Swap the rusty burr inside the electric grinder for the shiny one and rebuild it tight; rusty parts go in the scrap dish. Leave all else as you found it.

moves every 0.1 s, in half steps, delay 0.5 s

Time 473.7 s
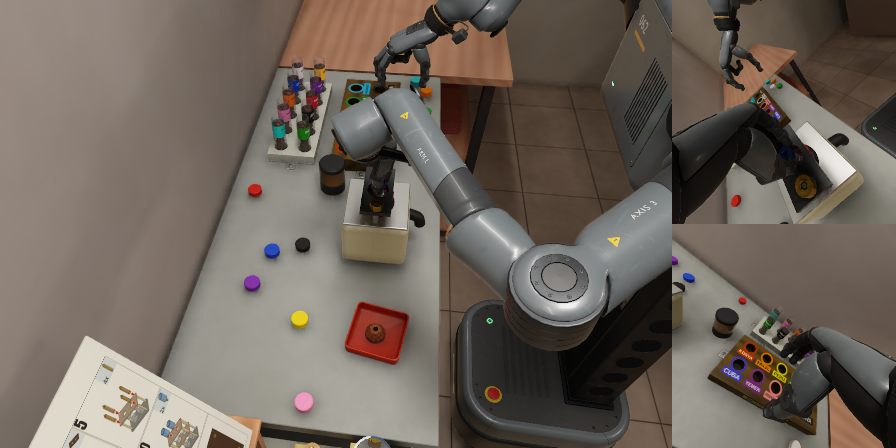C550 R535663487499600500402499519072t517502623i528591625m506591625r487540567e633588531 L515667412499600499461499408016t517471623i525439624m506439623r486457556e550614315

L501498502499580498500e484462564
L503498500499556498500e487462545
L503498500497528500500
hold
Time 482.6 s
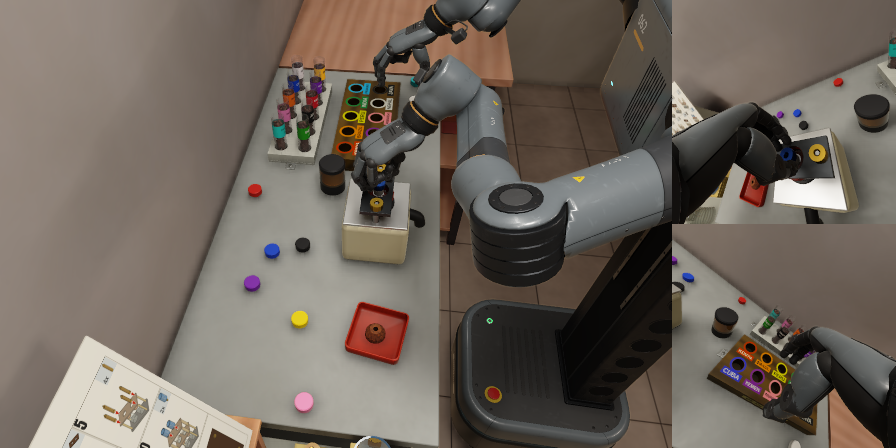C550 R535663487499600500402499519072t517502623i528591625m506591625r487540567e633587531 L515666413501600501595499531024t517474624i525433624m506433624r487460566e542605329

Lt501486497i500504498m500503498r500500498
L501500502500514500500t501483496i500506498m500504498r500500497
L500502500500536500500t501487497m500504498
L499502498502564499500t501487497m500505498r500500497e517476444
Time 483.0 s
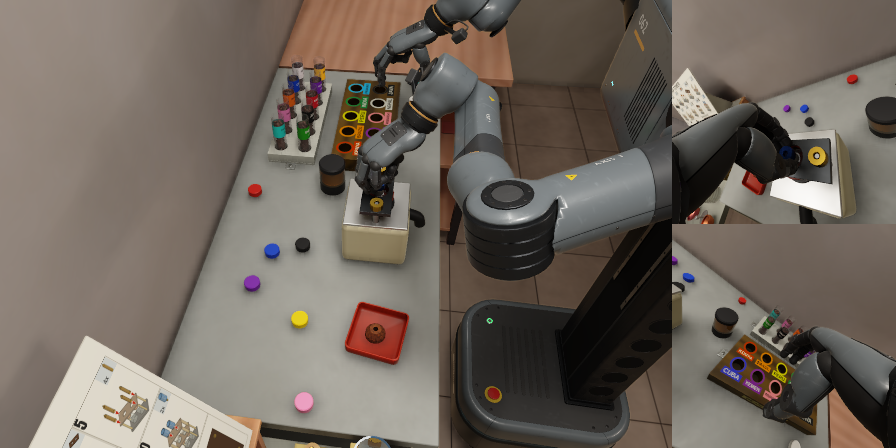C550 R535663487499600500402499519072t517502623i528591625m506591625r487540567e633587531 L515667413500600500592500540019t517473624i525437625m506437625r487460566e542607332

L497502500502592499500t501485496i499507498m500506498r500500497
R500500500 L498502501502606499500t502483495i499508498m500507497e534462420
L500502503502610499500t502481494r500500497
L500502503502608499500
